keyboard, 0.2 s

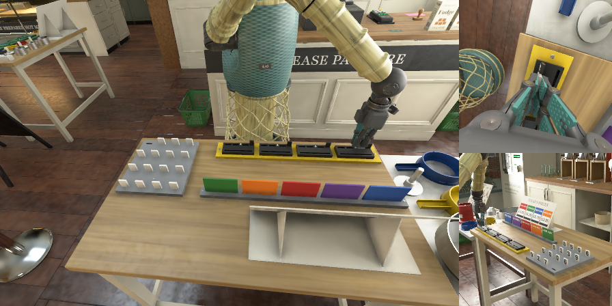R 453 552 609, 0 100 0, -11 0 -99, 5. Base. Camera 1408, -4 69 72, 100 6 0

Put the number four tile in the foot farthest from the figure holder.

> a3 s1 x5
